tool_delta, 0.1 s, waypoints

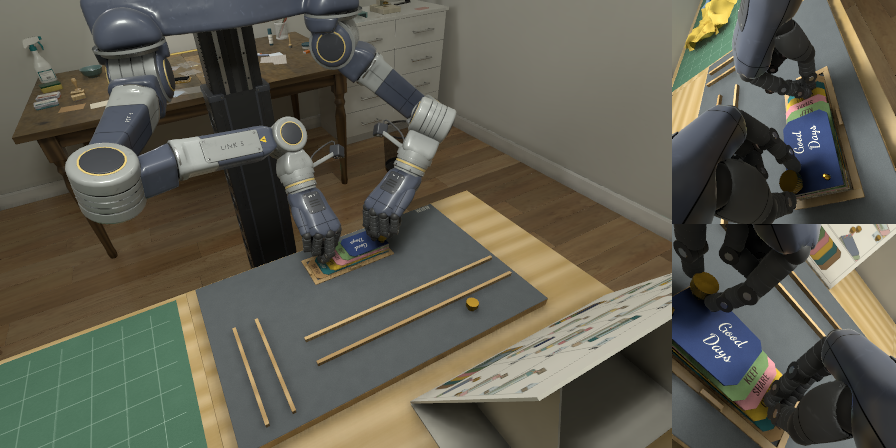R -59 526 577, -9 99 -5, 56 1 -83, 0, tips 15 41 124, 23 48 125, 6 49 125, -10 43 58, -22 40 53. L 59 505 609, -1 100 0, 74 1 67, 4, tips 7 -33 125, 24 -59 126, 7 -45 69, -10 -41 62, -22 -41 56. Base. Camera 571, -4 61 79, 100 6 0

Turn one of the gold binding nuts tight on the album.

R500499506501500498500t501506498i499499499m500498499r500500500l500500500 L499500501499500499496t502488498i499511497m500500499r500500500l501500499 B500500500
